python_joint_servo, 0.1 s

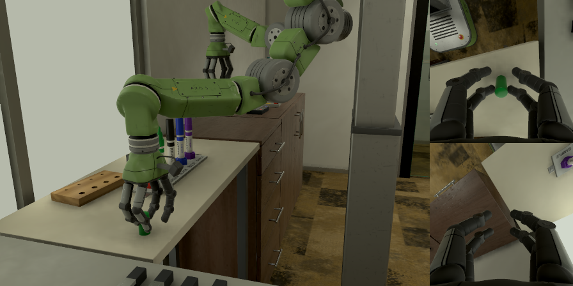R joints 23 -25 92 47 117 151 34, 442 -351 240, 0 -1 -100, 50 87 0, 31, tips 19 -24 147, 18 24 146, -18 23 147, -18 -23 146. L joints 47 -24 55 63 38 -115 -114, 323 457 38, -1 0 -100, 26 97 0, 35, tips 19 26 147, 18 -25 147, -18 -18 144, -18 18 144. Torso joints 819. Base. Camera -64 1125 398, 33 -91 -25, -94 -33 -2
right.servo_j([0.400, -0.437, 1.606, 0.821, 2.047, 2.631, 0.600])
right.gripper.move(0.031)
right.move_thumb(0.019, -0.024, 0.147)
right.move_index(0.018, 0.024, 0.146)
right.move_middle(-0.018, 0.023, 0.147)
right.move_ring(-0.018, -0.023, 0.146)
left.servo_j([0.818, -0.420, 0.957, 1.099, 0.663, -2.008, -1.984])
left.gripper.move(0.035)
left.move_thumb(0.019, 0.026, 0.147)
left.move_index(0.018, -0.025, 0.147)
left.move_middle(-0.018, -0.018, 0.144)
left.move_ring(-0.018, 0.018, 0.144)
torso.move(0.819)
base.move(0.000, 0.000, 0.000)

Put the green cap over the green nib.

right.move_thumb(0.019, -0.023, 0.146)
right.move_index(0.018, 0.024, 0.147)
right.move_ring(-0.018, -0.023, 0.147)
left.servo_j([0.817, -0.426, 0.969, 1.102, 0.670, -2.021, -1.976])
left.move_middle(-0.018, -0.013, 0.143)
left.move_ring(-0.018, 0.013, 0.143)
